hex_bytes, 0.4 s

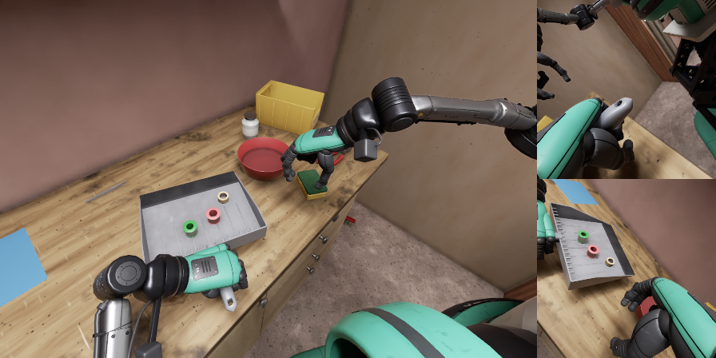R 102 361 369, 1 100 0, -91 1 42, 48, tips 15 15 124, 24 78 125, 6 78 125, -10 40 66, -21 39 60. L -31 494 188, 27 95 16, -89 31 -33, 0, tips 14 -43 119, 20 -41 64, 5 -41 65, -9 -32 64, -18 -30 61. Camera 539, 5 70 71, 100 -6 0

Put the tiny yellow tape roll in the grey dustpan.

80180080080080080081880080080080080080080080080080080080080080080081782387E81B960787FFF8008008008107FC7FE81281D801800800800800800800
